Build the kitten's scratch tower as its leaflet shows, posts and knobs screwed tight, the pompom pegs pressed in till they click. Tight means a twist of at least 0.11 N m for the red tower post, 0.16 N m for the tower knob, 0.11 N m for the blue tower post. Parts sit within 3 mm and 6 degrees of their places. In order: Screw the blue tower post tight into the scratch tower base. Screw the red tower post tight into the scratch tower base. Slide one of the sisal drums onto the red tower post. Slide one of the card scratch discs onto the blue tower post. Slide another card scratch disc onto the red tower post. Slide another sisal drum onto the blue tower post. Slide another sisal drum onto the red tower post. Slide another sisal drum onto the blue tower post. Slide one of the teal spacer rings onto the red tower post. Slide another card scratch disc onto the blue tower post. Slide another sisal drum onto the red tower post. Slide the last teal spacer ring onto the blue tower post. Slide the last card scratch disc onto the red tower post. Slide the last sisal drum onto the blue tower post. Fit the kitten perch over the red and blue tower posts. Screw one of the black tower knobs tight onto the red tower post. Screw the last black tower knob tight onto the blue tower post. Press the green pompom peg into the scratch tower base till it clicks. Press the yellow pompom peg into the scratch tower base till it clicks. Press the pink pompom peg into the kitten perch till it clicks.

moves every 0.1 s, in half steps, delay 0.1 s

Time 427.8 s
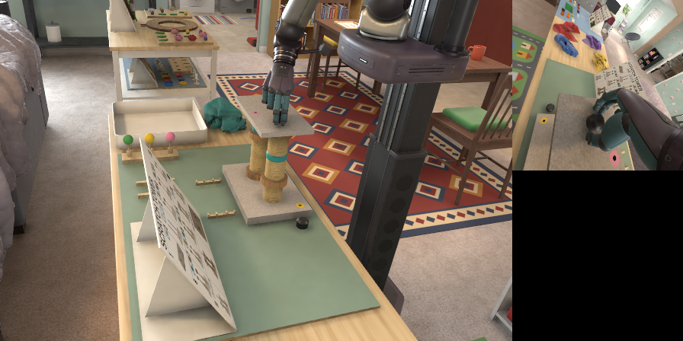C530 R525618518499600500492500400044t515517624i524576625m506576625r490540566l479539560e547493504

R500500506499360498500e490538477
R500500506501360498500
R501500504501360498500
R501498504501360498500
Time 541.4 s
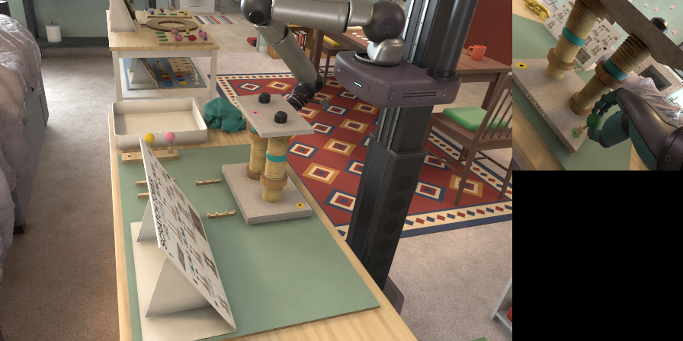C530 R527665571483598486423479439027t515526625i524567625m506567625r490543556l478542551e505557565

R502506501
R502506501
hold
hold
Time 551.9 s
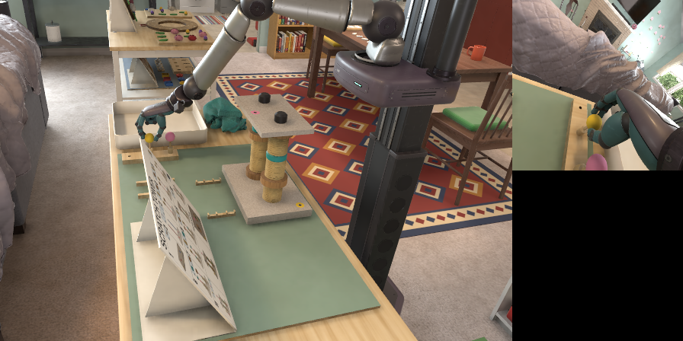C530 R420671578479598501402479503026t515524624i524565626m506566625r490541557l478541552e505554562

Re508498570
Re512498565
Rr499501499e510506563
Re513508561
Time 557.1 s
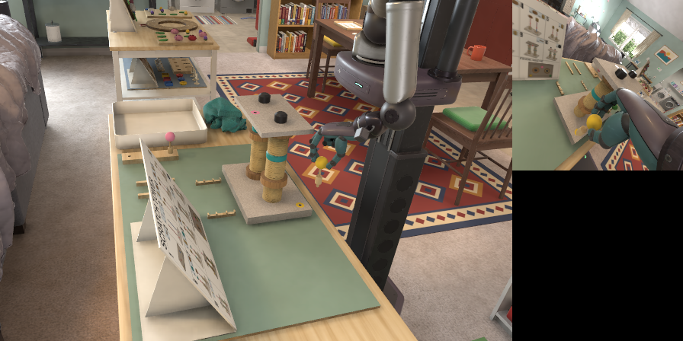C530 R553640494483598513422478558026t514524624i524565626m506566625r490543556l478542551e575507492

R507606535e509598442
R491584547e505578460
R473556561e496554476
R465538567e491538485
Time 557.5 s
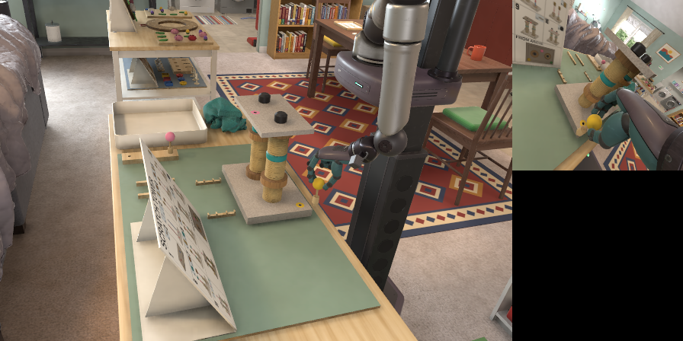C530 R553658500483598513422478558026t514524624i524565626m506566625r490543556l478542551e577525481

R465522563e489526493
R472514551e491518495
R481508534e495512497
R488502522e499506498
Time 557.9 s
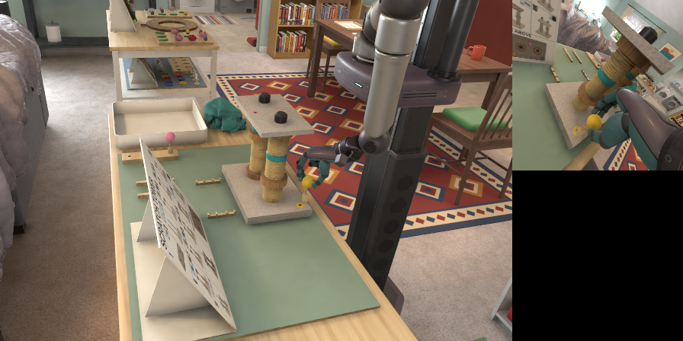C530 R548662510483598513421479558026t514524624i524565626m506566625r490543556l478542551e576531479

R494500513
R498500508
hold
hold
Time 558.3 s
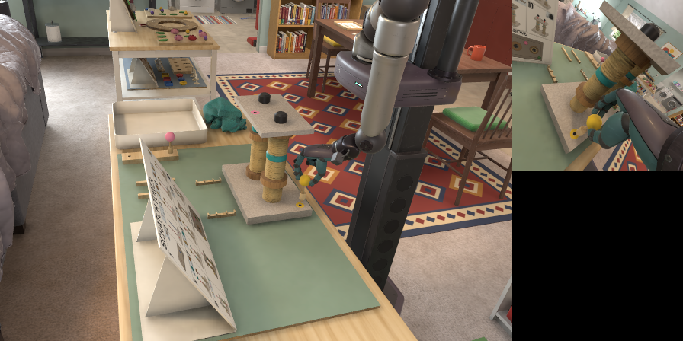C530 R546662512483598513421479558026t514524624i524565626m506566625r490543556l478542551e575531479

hold
R499500502
R498504501
R495508503
R497512503
R498510501
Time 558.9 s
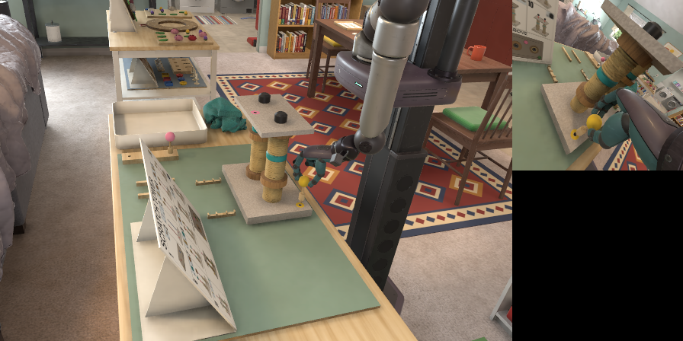C530 R546663512483598513421479558026t514524624i524565626m506566625r490543556l478542551e575532478

R499508502
R499506502
R501506502
R501506502
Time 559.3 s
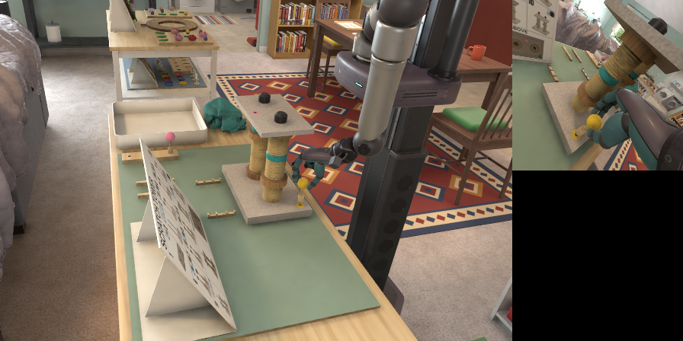C530 R545665512483598513421479558026t514524624i524565626m506566625r490543556l478542551e575534478

hold
R501504502
R501506502
hold
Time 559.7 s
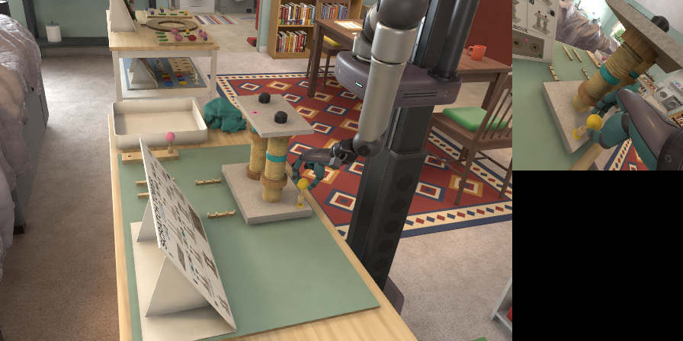C530 R546666512483598513421479558026t514524624i524565626m506566625r490543556l478542551e575535478

R501498502
Rt504521494m500490496
hold
hold
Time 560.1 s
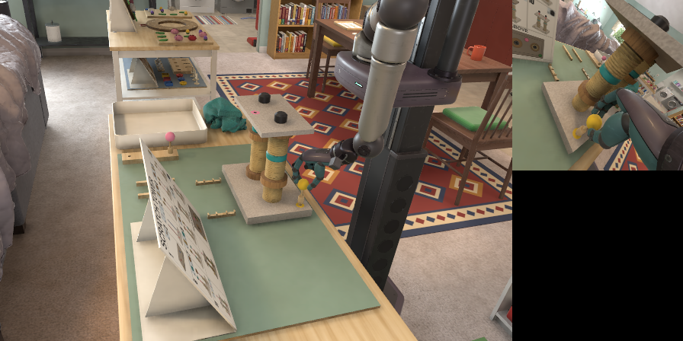C530 R546666512483598513421479558026t515524624i524565626m506566625r490543556l478542551e575535478

hold
hold
Rt502526492i498485495m500489495
Rt503531489i497482494m500486494
hold
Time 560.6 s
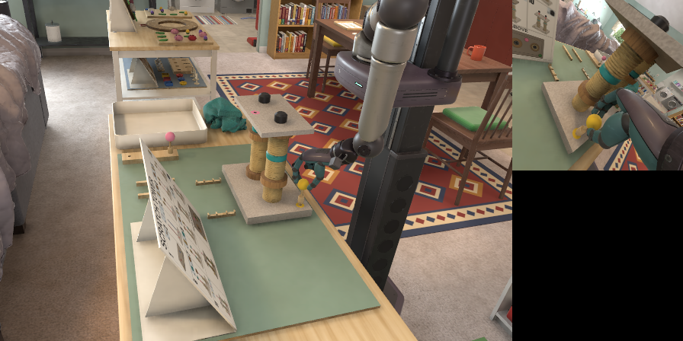C530 R546666512483598513421479558026t515524624i524565626m506566625r490543556l478542551e575535478

Rt503532489
R499500502i498482494
R499502502
R499504502
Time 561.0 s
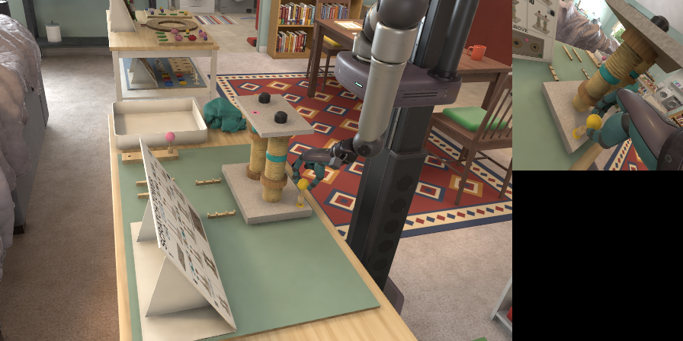C530 R546666512483598513421479558026t515524624i523565626m507566625r490543556l478542551e575535478

R501506502
R501506502
R501506502
R502508501
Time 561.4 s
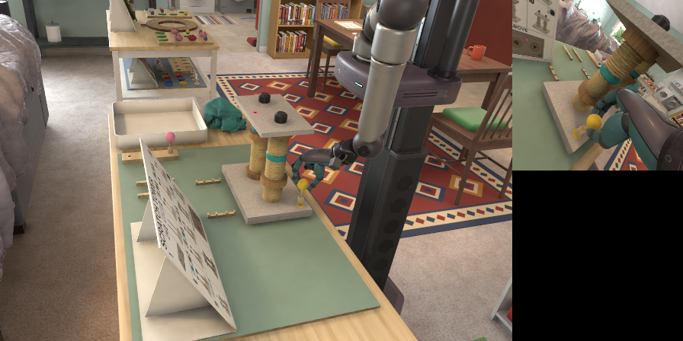C530 R546666512483598513421479558026t515524624i524565626m507566625r490543556l478542551e575535478

R500508500
R500508500
R499508502
R501510502
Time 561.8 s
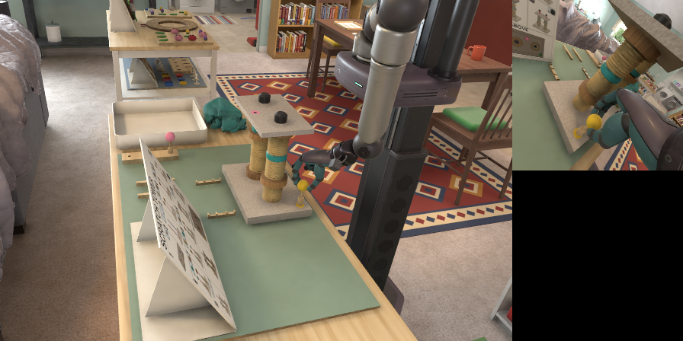C530 R546667512483598513421479558026t515524624i524565626m507566625r490543556l478542551e575536477

R501510502
R501512502
hold
R502514501
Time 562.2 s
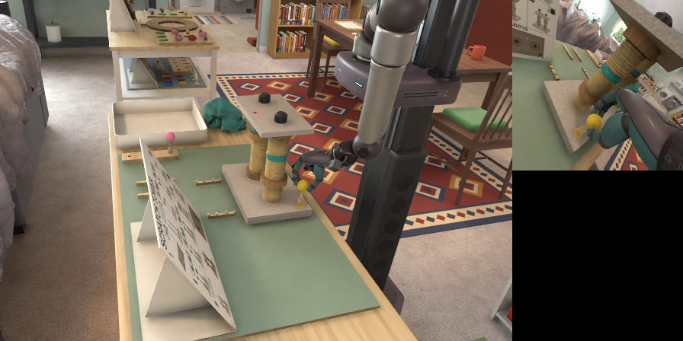C530 R546667512483598513422478558026t515525624i524565626m507566625r490543556l478542551e575537477

R502514501
R502516501
hold
R499510502
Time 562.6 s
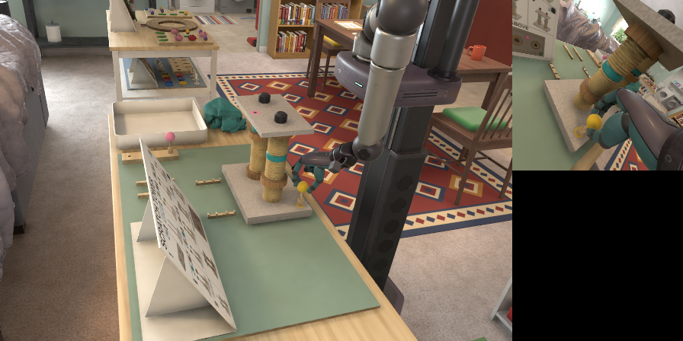C530 R546668512483598513422478558026t515525624i524565626m507566625r490543556l478542551e575538477

hold
hold
R499500502500500500500
hold
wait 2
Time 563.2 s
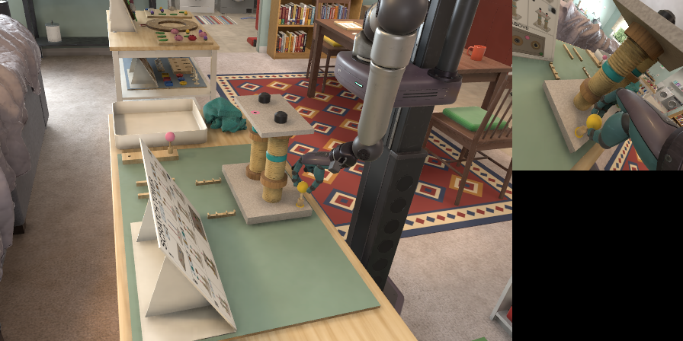C530 R546668511483598513422478558026t515525624i524565626m507566625r490543556l478542551e575538477

R501500502
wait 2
R499500502
Rt504527491i498485495m499488496
R499504502t501512497i499493498m500495498
R501510502t500499500i500501500m500501500
R501512502t500497500i500503500m500503500
R501510502501500498500t500496500i500505500m500505500
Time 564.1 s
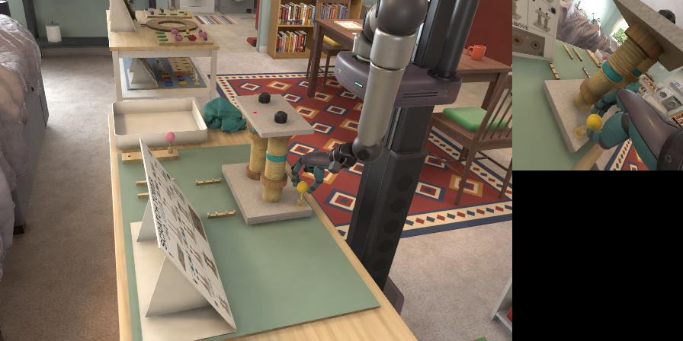C530 R546669512482598513422478558029t515523624i524566626m507567625r490543556l478542551e575538477

R505486495t500491500i500512500m500511500r500499502l501498502
R512456487t500493500i499511500r500498506l500499503
R530442458t500496500i499507499m499505500r500499505l501498506
R548446430i500501499r500499503l500500504
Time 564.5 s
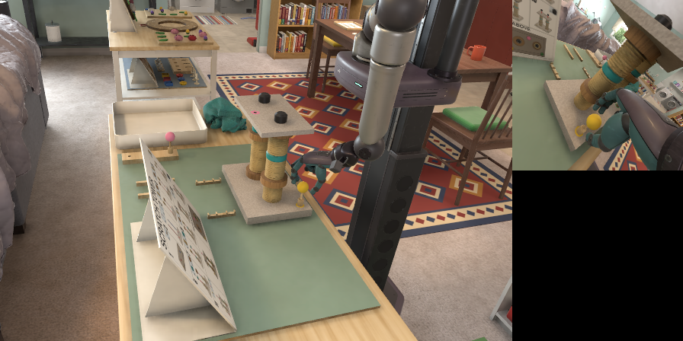C530 R547666510483598513421479558048t515515624i524578626m507578625r490541560l478541553e574536477

R549434418498500499500t500501500i500499500r500500502l500500502
R536412427r500500502l500500502e509414537
R511386451r500500502e500392556
R493372473r500500502e494384571
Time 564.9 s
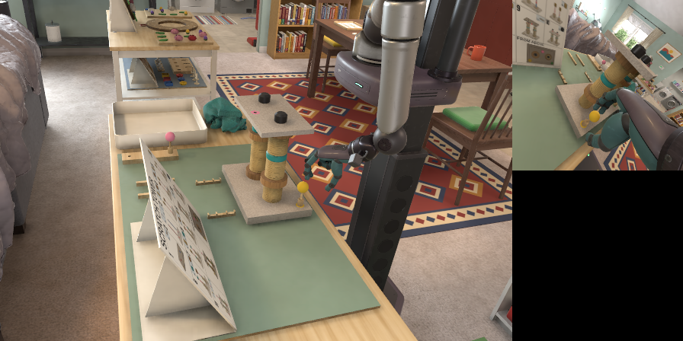C530 R554653497483598512421479558047t514516624i524577625m506577625r490541563l478540557e575524482

R479366484r500500502l500500501e490384584
R476364489r500500502e494388592
R476364489e498396599
R476362489r500499501l501499501e504404602
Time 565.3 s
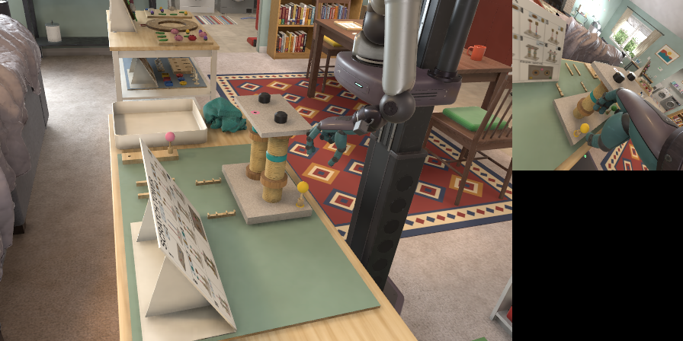C530 R551630493484598512421479558046t514516624i524577625m506577625r490541565l478540559e574504495

R470364494e507414605
R460368502e510422608
R443382520500492500500e512432611
R424400538500482500500e515440614
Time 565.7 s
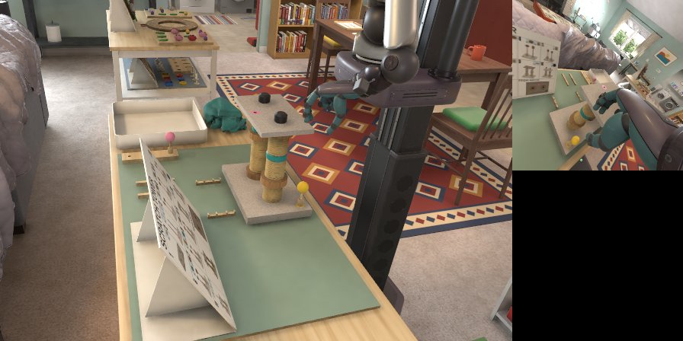C530 R545607492484598512421480558046t514516624i524577625m506577625r490540566l479539560e575488514

R407426560500474500500
R397448574502470501500
R393466581502468501500
R391474583499468502500
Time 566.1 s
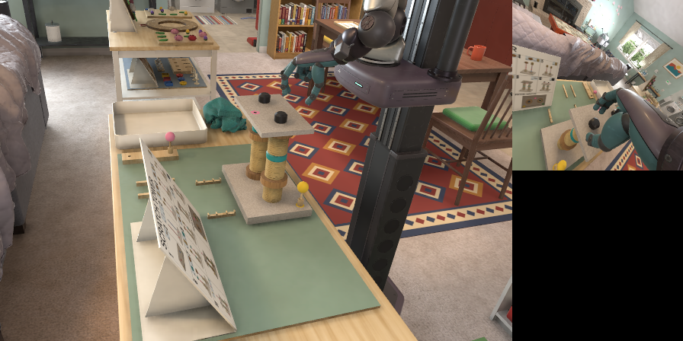C530 R529595501483598510413480546046t514516624i524577625m506577625r490540566l479539560e578478533

R390480585499468502500
R392484587499470502500
R391488589499472502500
R393494591499476502500
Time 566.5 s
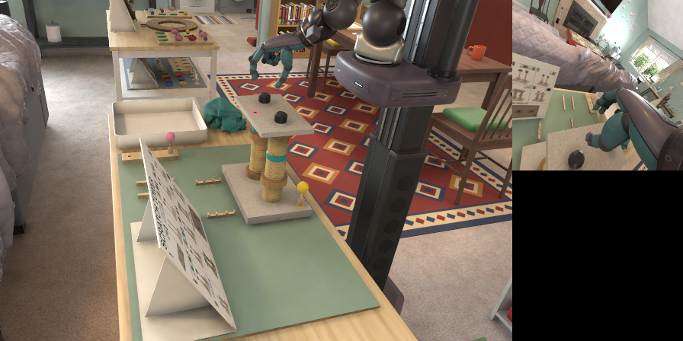C530 R510591515481598507406480529046t515516624i524577625m506577625r490540566l479539560e580475545

R395500592500478500500
R394504594500480500500
R394506594498480499500
R394508594498482501500
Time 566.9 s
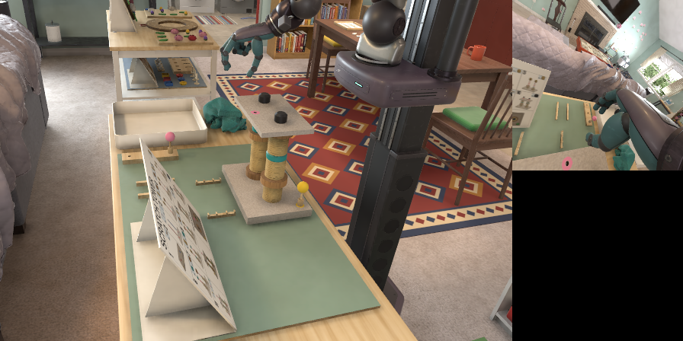C530 R492591530480598504403480516046t515516624i524577625m506577625r490540566l479539560e577475549

R398510595499482502500
R401512594500484500500
R401512592500484500500
R402512590498484499500
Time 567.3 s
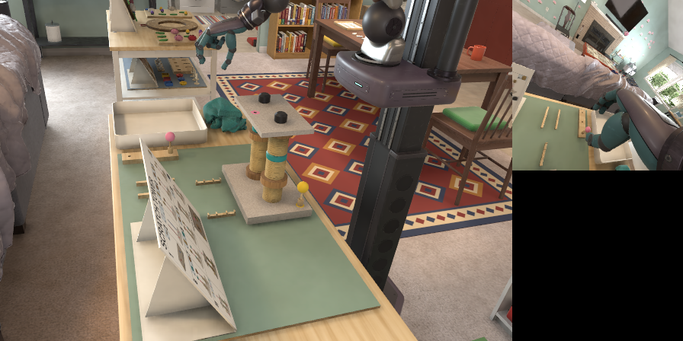C530 R474593546480598502402480505046t515516624i524577625m506577625r490540566l479539560e566477552

R402520590498482501500
R404534588498480501500
R413558585
R426582575498496501500
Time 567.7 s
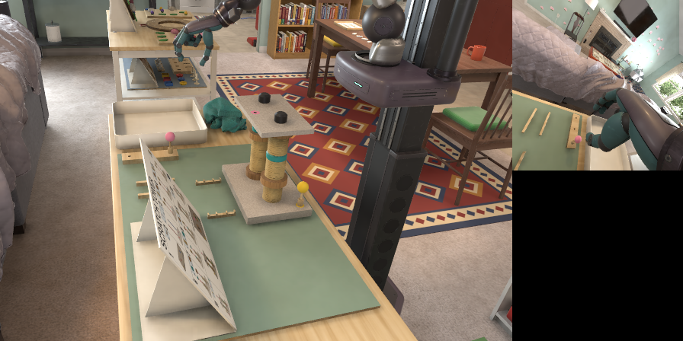C530 R457597561480598500402480495046t515516624i524577625m506577625r490540566l479539560e552483569

R442604561499502502500
R459620547499506502500
R469628539499506502500
R474632536499506502500e422602545
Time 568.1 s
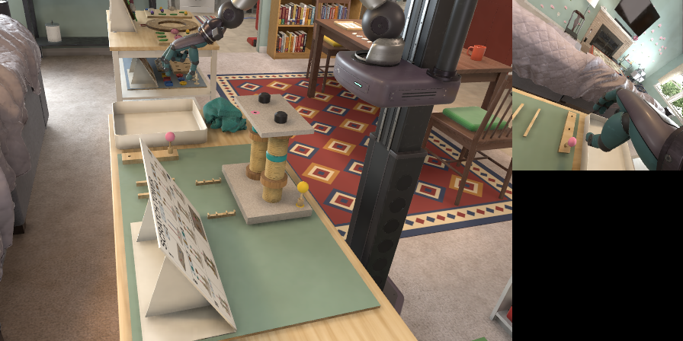C530 R447615572480598500402480495046t515516624i524577625m506577625r490540566l479539560e538497584

R474632536499506502500e428608543
R474630536500508500500e436612539
R476630537500508500500e442616532
R476628535
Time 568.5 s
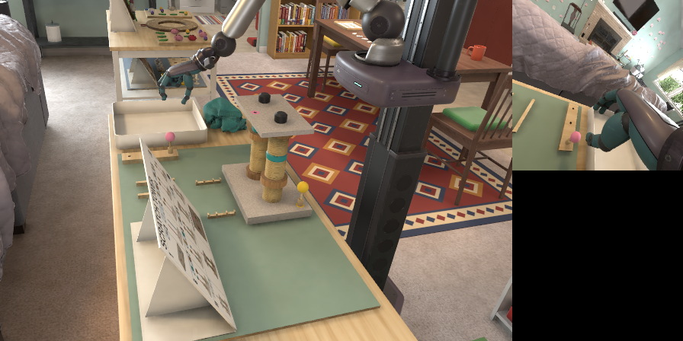C530 R442637578480598500402480499046t515516624i524577625m506577625r490540566l479539560e525515591

R480612530501504502500
R484584523501504502500
R490552516
R495530509
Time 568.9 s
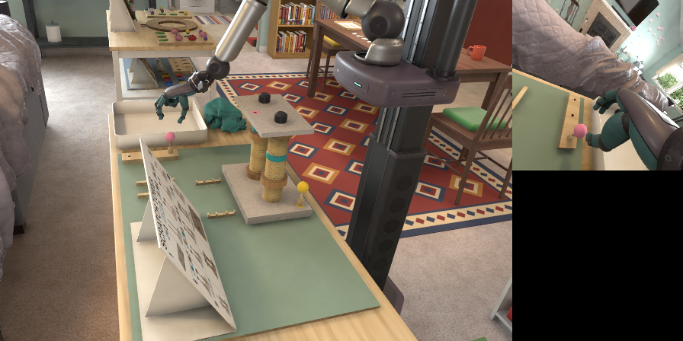C530 R438656583480598501402480502046t515516624i524577625m506577625r490540566l479539560e518533596

R499514504500502500500
R501506502
hold
hold
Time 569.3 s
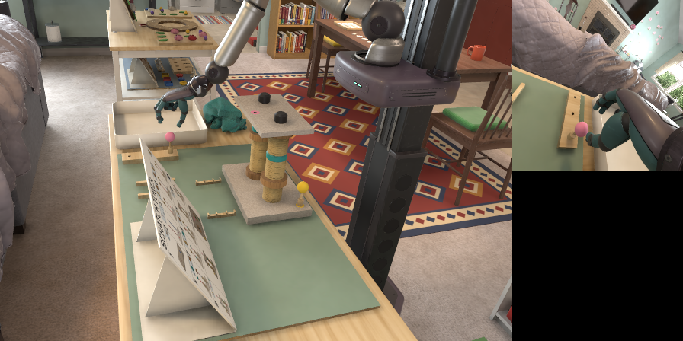C530 R437659584480598501402480503046t515516624i524577625m506577625r490540566l479539560e517537596

hold
hold
hold
R503498497
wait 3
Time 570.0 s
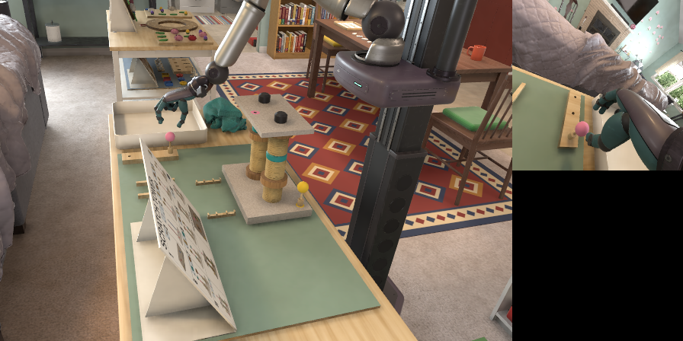C530 R437659584480598501402480503046t515516624i524577625m506577625r490540566l479539560e516537596

R502500499
R501514498499500502500
R501532498
R501546498
R501550498t500505500i500495500m500496500
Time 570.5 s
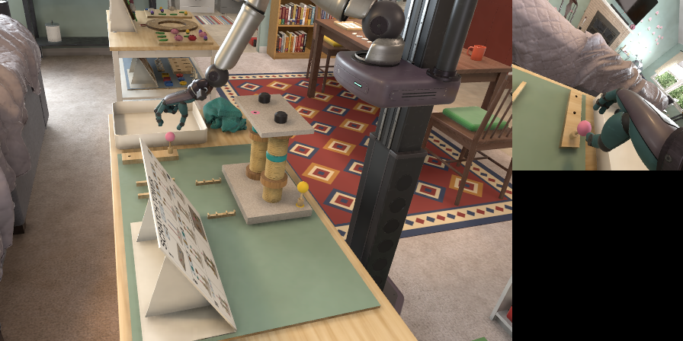C530 R437662584479598501402479503046t515516624i524577625m506577625r490540566l479539560e516539596

R501546498
R502538499i500495500m500496500
R502524499t500504500i500495500m500496500
Rt500504500i500495500m500496500
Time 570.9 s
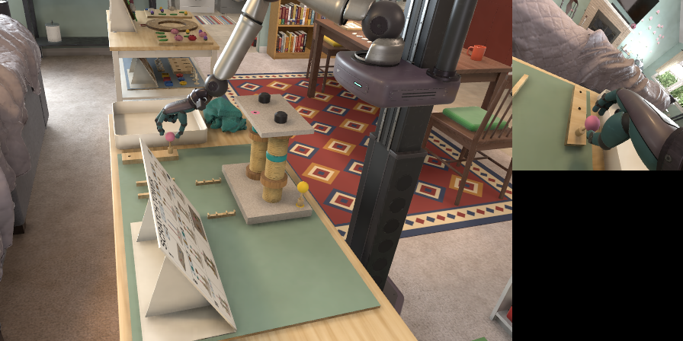C530 R437670584479598501402479503037t515521624i524572626m506573625r490540566l479539560e514547597

Rt500504500i500495500m500496500
R502498501498500499500t500504500i500495500m500496500
Rt500499500i500499500m500496500
Rm500496500
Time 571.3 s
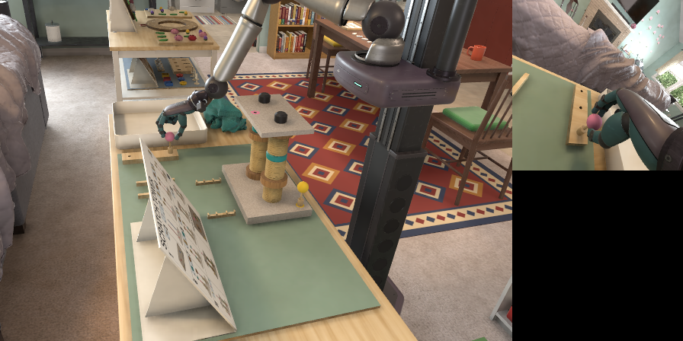C530 R437671584479598500402479503030t515523625i524567626m506569625r490540566l479539560e514548597

Rt501506499i500496499m500499500
Rt501515497i499493498m500497499r500500498l500500498
Rr500500497l501500497
Rt501514497i499493498m500495498
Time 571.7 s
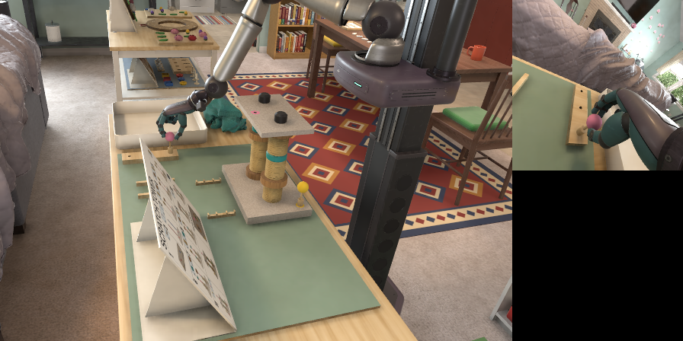C530 R437671584479598500402479503028t515524624i524566625m506568625r490540565l479539559e514548597

Rt502514497i499492498r500500497l501501497
R502494499t502515496i499491498m500493497r500500497
R502472499t502516496l500500498
R502444499r500500497l500500498
R502414501t502517496i499491498l500500498
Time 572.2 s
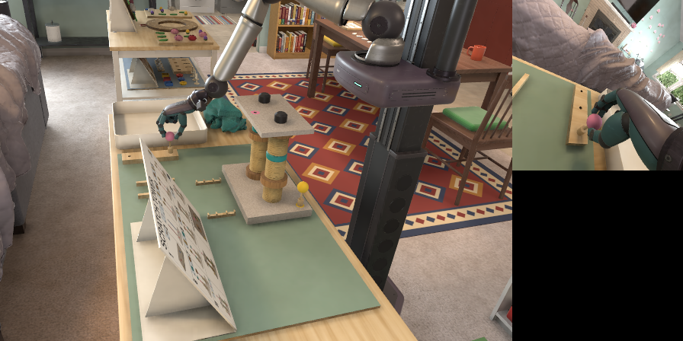C530 R437670584480598500402480503027t515525624i524566626m506567625r490540561l479540555e515547597

R502398501r500501497l500501498
R502388501i498490497l500501498
R505386497t502518495r500501498
R516386486500502500500m500493497r500501499l500501499
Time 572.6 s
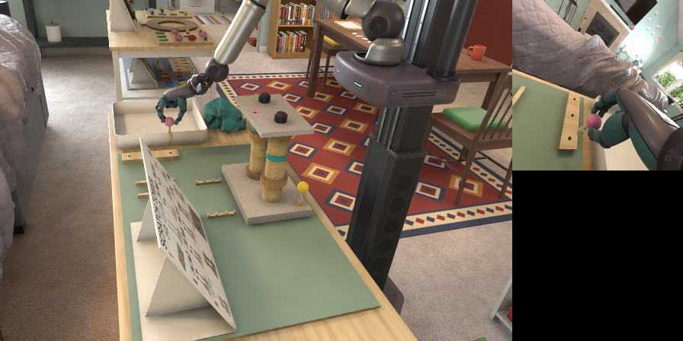C530 R437654584479598500402479503027t515525624i524566626m506567625r490540558l479540552e518533596

R528386474500506500500r500501499l500501499
R539386461502508501500t502519495m500492497r500501499e541390439
R547384455502510501500t502520494i499489497r500501499e549388426
R552384452500512500500r499501499
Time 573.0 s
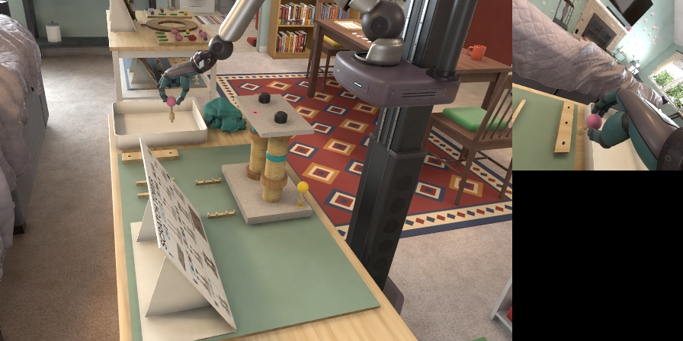C530 R440635580479598501402479506026t515525624i524566626m506567625r490541557l478542551e524515589

R552384452500514500500r499502499
R555386450500514500500
R558388447500512500500
R567398443501514498500
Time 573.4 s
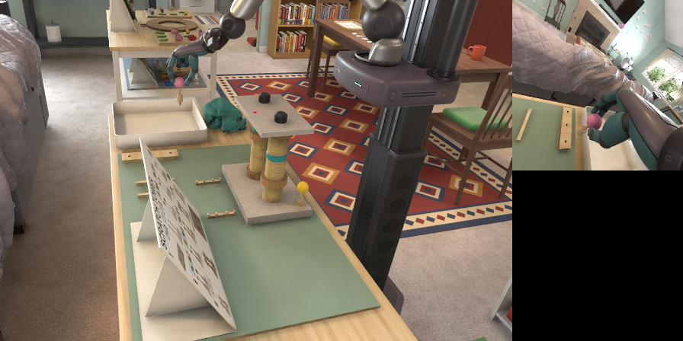C530 R449615572479598503403478513026t515525624i525566626m506567625r490543556l478542551e535496574

R577410438501514498500
R589430431501516498500
R599448425500518500500
R606468423500518500500e593466423
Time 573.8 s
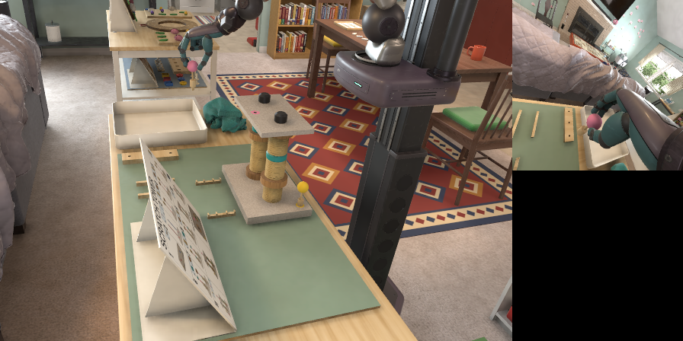C530 R461599562479598504405479521026t515525624i525566626m506567625r490543556l478542551e551483556

R607480423500518500500e586474448
R609490426502518499500e578478471
R609492426502518499500
R608496427501518498500
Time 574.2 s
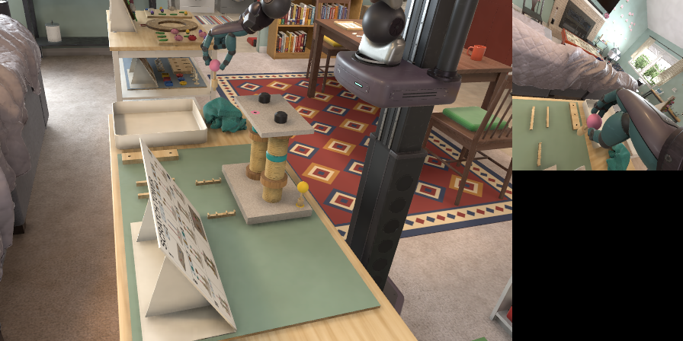C530 R479594548479598506408478531026t515525624i525566626m506567625r490543556l478542551e567478546

R605498433501516498500
R596510443501514498500
R584520456501510498500t503520494
R566526468501506498500
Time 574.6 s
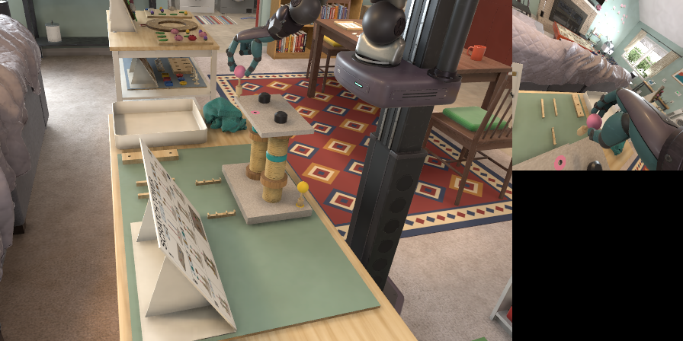C530 R497594536480598508411478540026t515525624i525566626m506567625r490543556l478542551e576476546

R547524479501504498500
R532518490
R518512494
R511506499
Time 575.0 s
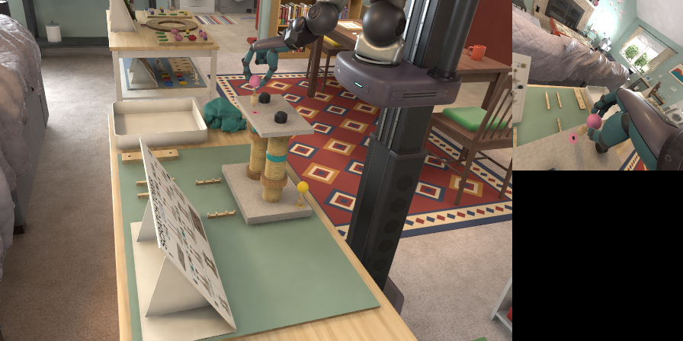C530 R506598531481598509412479543026t515525624i525566626m506567625r490543556l478542551e576476543

hold
R504500501
Ri497488496
hold
